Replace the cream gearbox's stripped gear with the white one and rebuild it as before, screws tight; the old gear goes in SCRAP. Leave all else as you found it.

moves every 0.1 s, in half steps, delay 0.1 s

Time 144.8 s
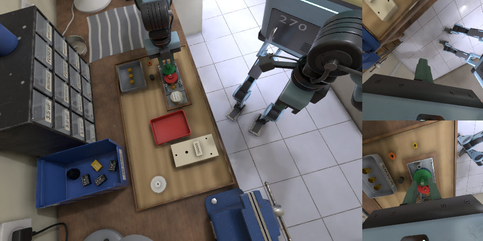C569 R475647361500600500597500524028e472587438 L555614301500600500559500581000e623571265

hold
hold
R499500502500500500479
hold
hold
R502494501
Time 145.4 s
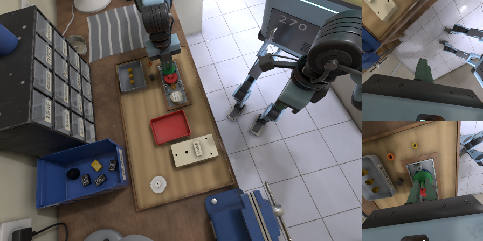C569 R475648362500600500597500524007e472587438 L555614301500600500559500581000e623571265

R502474501500500500497
R496454495
R480456469
R465468440
R453484423501500498500e491480421
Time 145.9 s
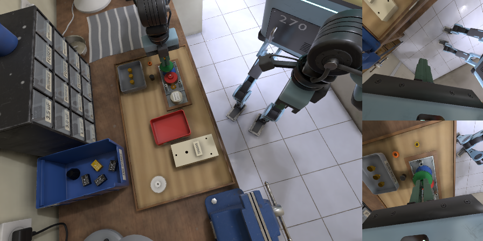C569 R471639355500600500597500524006e471584432 L555614301500600500559500581000e623571265

R450498418e494484416
R451512419e497498418
R456530426e501506421
R467548446
R480562469
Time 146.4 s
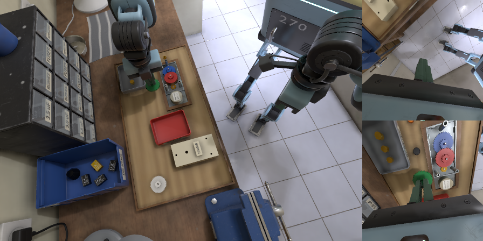C569 R459642336501600501597499524006e470584411 L555613301500600500559500581000e623571265

R491556489
R495536497
R500518500
hold
hold
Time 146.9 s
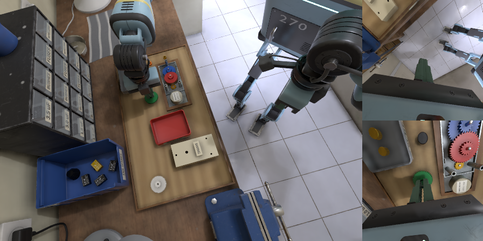C569 R457653334500600500597500524006e470588409 L555614301500600500559500581000e623571265

hold
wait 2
R500506500
R500510500
R500512500
hold
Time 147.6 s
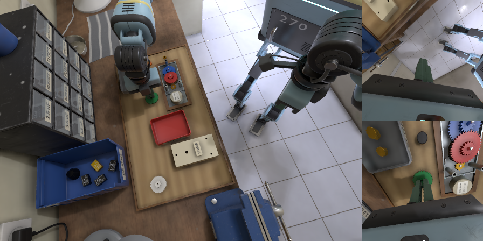C569 R457654334500600500597500524006e470588409 L555614301500600500559500581000e623571265

R500500500
hold
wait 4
R500500500500500500527
hold
hold
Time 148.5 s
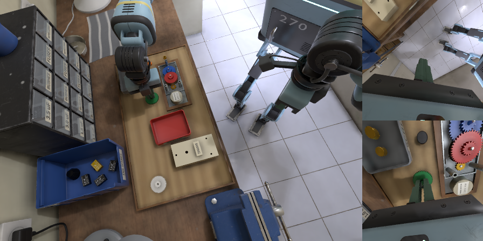C569 R457654334500600500597500524029e470588409 L555614301500600500559500581000e623571265

hold
R500498500
R500480500
R502456501
R520452521
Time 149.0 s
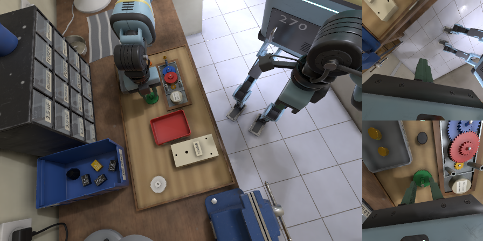C569 R458648334500600500597500524033e470587409 L555614301500600500559500581000e623571265

R545462545
R561480560500502500500
R568494568
R564512563
R552524552e504506548
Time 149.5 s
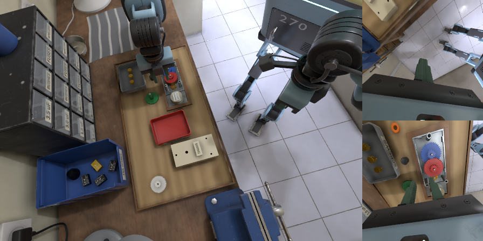C569 R474646350500600500597500524033e470586426 L555614301500600500559500581000e623571265

R532532531
R512534511
R502526501
hold
hold
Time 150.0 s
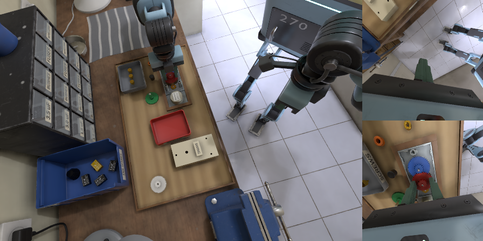C569 R477652353500600500597500523033e470588429 L555614301500600500559500581000e623571265

hold
R500500500500500500482
hold
hold
R500500500500500500494
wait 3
R500496500
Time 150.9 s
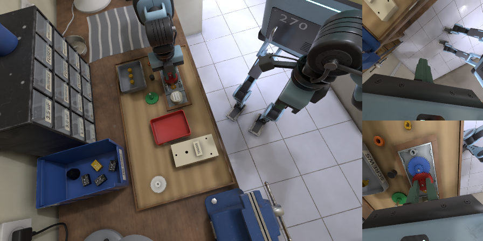C569 R477652353500600500597500523018e470588429 L555614301500600500559500581000e623571265

R500484500
R500458500
R492446490
R473454465
R457472442
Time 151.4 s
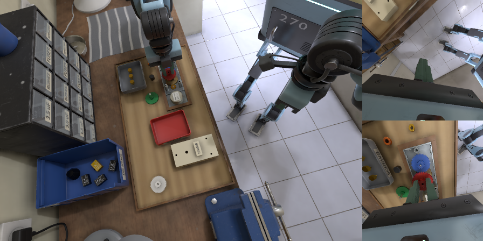C569 R473641348500600500597500523018e470585426 L555614301500600500559500581000e623571265

R448488431e499486434
R446496427e502486429
R443498427
R445500429499498502500
R445508429
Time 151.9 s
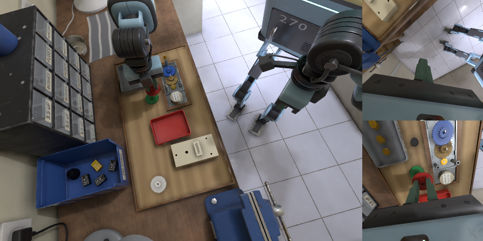C569 R458640328501600501597499524018e471583406 L555614301500600500559500581000e623571265

R449520432
R459542446
R471558464
R485564483
R495552497
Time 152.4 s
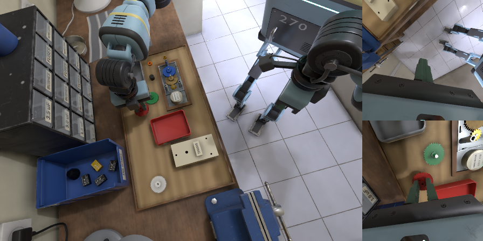C569 R450653318500600500597500524018e475589390 L555614301500600500559500581000e623571265

R499528502
hold
hold
hold
R500502500
R500506500
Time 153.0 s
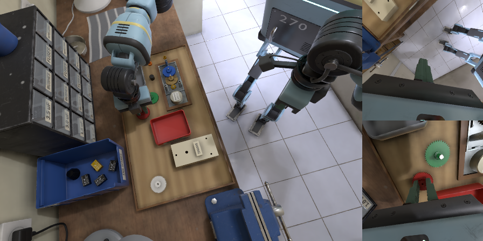C569 R450656318500600500597500524018e475591390 L555614301500600500559500581000e623571265

R500510500
R500510500
R500506500
R500500500
hold
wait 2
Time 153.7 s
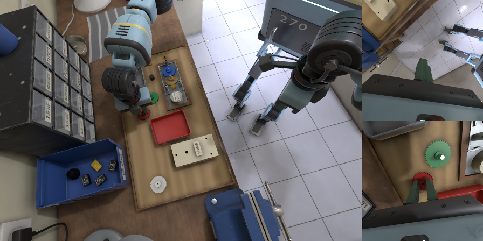C569 R450657318500600500597500524018e474592390 L555614301500600500559500581000e623571265

hold
hold
R500500500500500500515
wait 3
R500490500
R500468500
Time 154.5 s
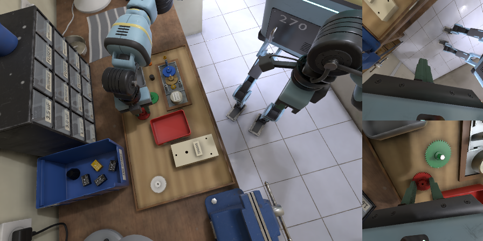C569 R450656318500600500597500524033e475591390 L555614301500600500559500581000e623571265

R508448510
R521446536
R534456564
R544476581
R549492589
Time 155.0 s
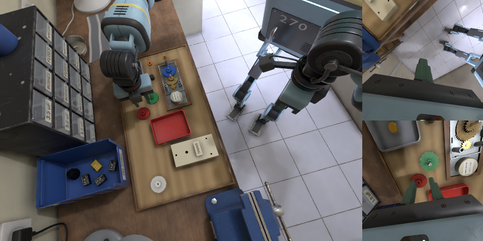C569 R455644327499600500597501524033e471585406 L555614301500600500559500581000e623571265

R550500590
R552502591
R552504591e503500592
R550508587
R543520575
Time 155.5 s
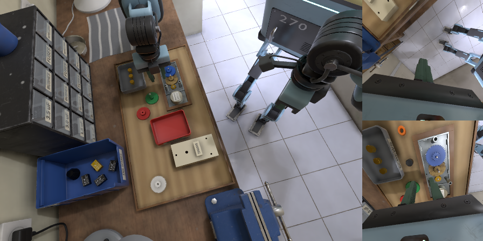C569 R469644352499600500597501524033e471586431 L555614301500600500559500581000e623571265

R531532557
R515542527
R504542505
R500524500
R500506500
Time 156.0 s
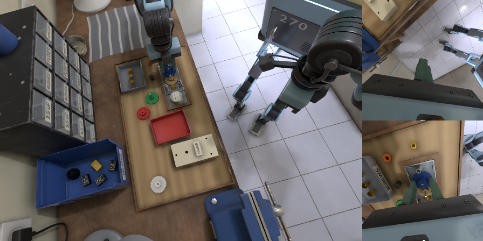C569 R475653362500600500597500524033e472590438 L555614301500600500559500581000e623571265

hold
hold
R500500500500500500482
hold
hold
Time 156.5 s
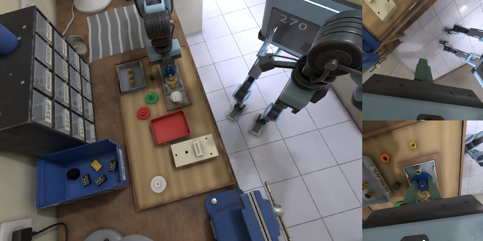C569 R475653362500600500597500524018e472590438 L555614301500600500559500581000e623571265

R500500500500500500494
hold
R500498500
R500482500
R500448500
R490432490
R464446468e495476472
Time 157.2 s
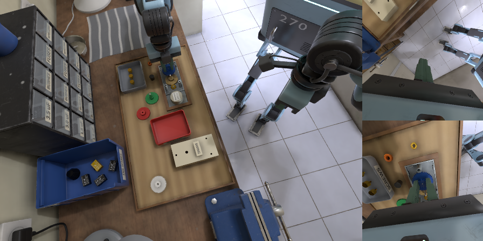C569 R475646361500600500597500524018e472588438 L555614301500600500559500581000e623571265

R441470448e492480448
R429488437e491490438
R426496435e494492431
R426498435
R424502434
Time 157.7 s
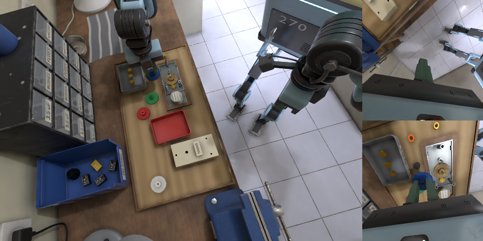C569 R455639345501600500597499524018e470584420 L555613301499600500559500581000e623571265

R426514435
R432524440
R448548452
R465564469
R482562488
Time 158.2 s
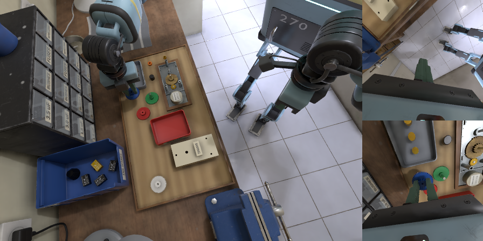C569 R440647331501600500597499524018e472589400 L555614301500600500559500581000e623571265

R494544498
R500522500
hold
hold
hold
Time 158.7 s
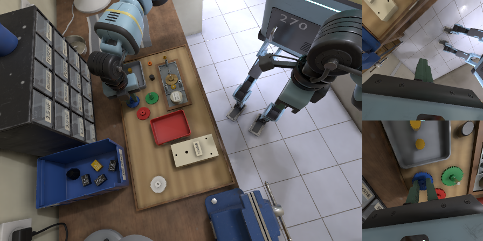C569 R439655330500600500597500524018e472592400 L555614301500600500559500581000e623571265

R500502500
R500506500
R500510500
R500510500
R500506500
R500500500
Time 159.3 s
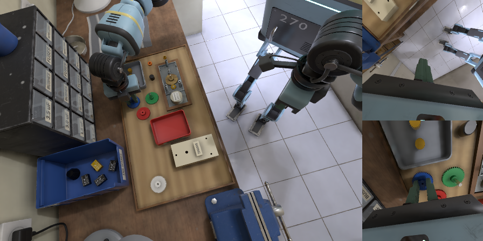C569 R439657330500600500597500524018e472592399 L555614301500600500559500581000e623571265

hold
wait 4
R500500500500502500515
hold
hold
hold
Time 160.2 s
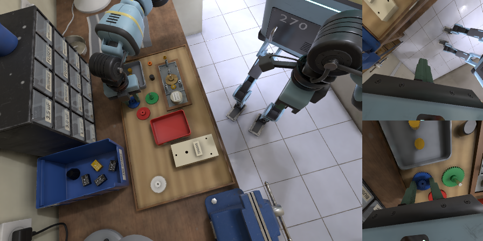C569 R439657330500600500597500524033e472592399 L555614301500600500559500581000e623571265

R500492500
R500470500
R508450506
R529446517
R549456531
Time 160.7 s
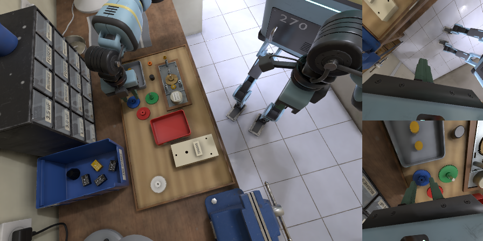C569 R443647333500600500597500524033e471588403 L555614301500600500559500581000e623571265

R567474540
R578490546
R580498547
R580500547
R581502548e501496552
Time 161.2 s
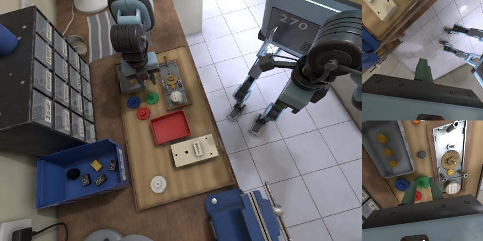C569 R464644345499600500597501524033e470587421 L555614301500600500559500581000e623571265

R577508547
R565518539
R549528528
R524534514
R508536503
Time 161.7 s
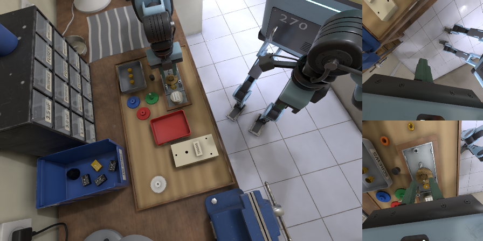C569 R477650353500600500597500523033e470589429 L555614301500600500559500581000e623571265

R500534500
R500528500
hold
R500504500
hold
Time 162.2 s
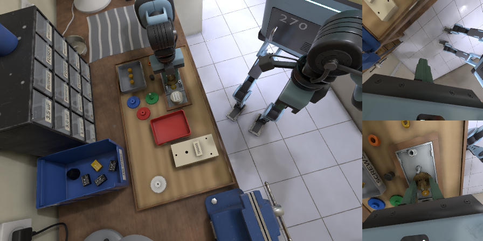C569 R477655353500600500597500524033e470591429 L555614301500600500559500581000e623571265

hold
R498500499500500500482
hold
hold
R501500498500500500494
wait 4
R500494500
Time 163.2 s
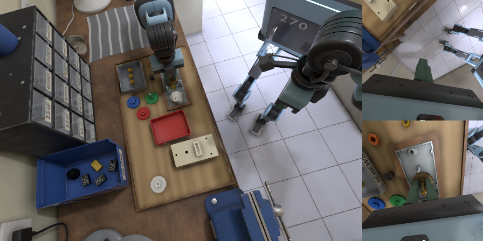C569 R477655353500600500597500523018e470591429 L555614301500600500559500581000e623571265

R500478500
R500460500
R500446500
R506442494e501474496
R525450474
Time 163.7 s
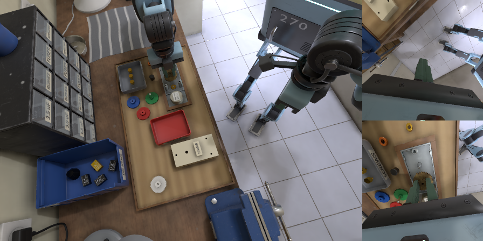C569 R478643352500600500597500523018e470587429 L555614301500600500559500581000e623571265

R546466454
R556486442
R555502443
R541514460
R525516478
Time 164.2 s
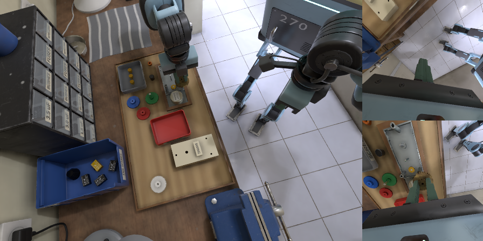C569 R490641339500600501597500524018e470585413 L555614301500600500559500581000e623571265

R511510491
R502504497498498499500
hold
R500500500500500500500
B502501500
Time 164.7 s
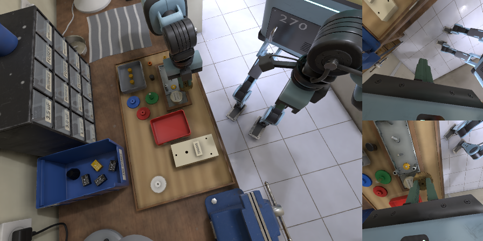C569 R492642338500600500597500524018e470585412 L555614301500600500559500581000e623571265

B510503500
R498500499 B524506500
B538510501
B549514501
B554515500
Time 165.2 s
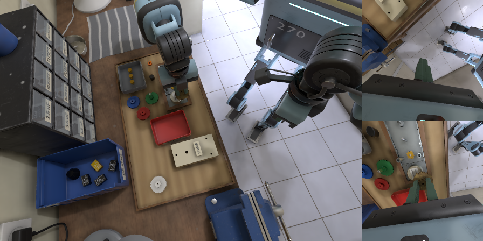C569 R484642320500600500597500524018e464585397 L548614283500600500558500581000e617571250

B553515500
B547513501
B537510501
B524507500
B510503500
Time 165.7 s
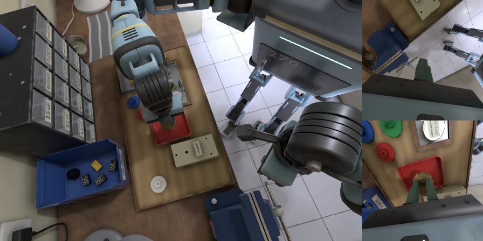C569 R476643300500600500597500524018e454585374 L539614263500600501558500581000e608571228

hold
hold
hold
hold
hold
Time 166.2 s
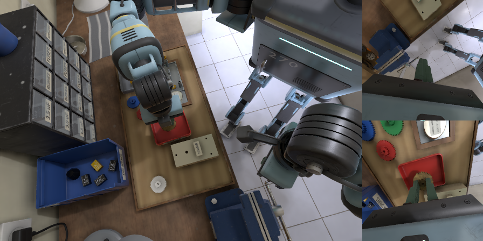C569 R476642300500600500597500524018e454585374 L540614264500600500558500581000e608571228

hold
hold
hold
R500506500
R500526500
